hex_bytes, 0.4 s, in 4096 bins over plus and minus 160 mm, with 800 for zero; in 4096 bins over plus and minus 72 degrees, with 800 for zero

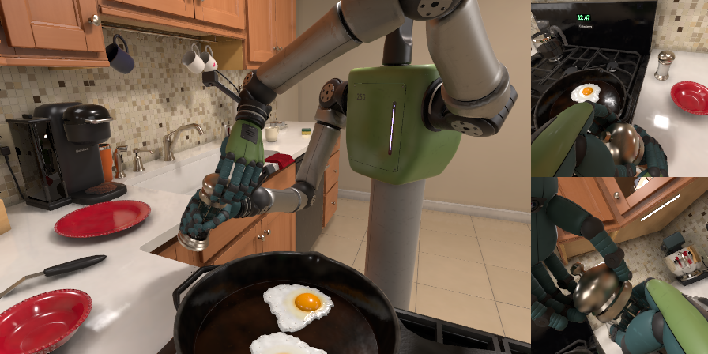R -126 260 541, -5 16 -99, -87 -50 -3, 0, tips 15 38 122, 22 58 123, 5 46 121, -12 52 119, -28 70 108. L -99 200 577, -48 87 5, -18 -16 97, 53, tips 15 -17 124, 21 -85 125, 3 -85 125, -13 -78 122, -28 -82 110. Camera 1313, -1 30 95, 100 3 0

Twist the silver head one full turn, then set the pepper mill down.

800800800800800800FFF8008008008008008008008008008008008008008008007FA7FE7FE8027FE80D98C800800800800800800800800800800800800800800800
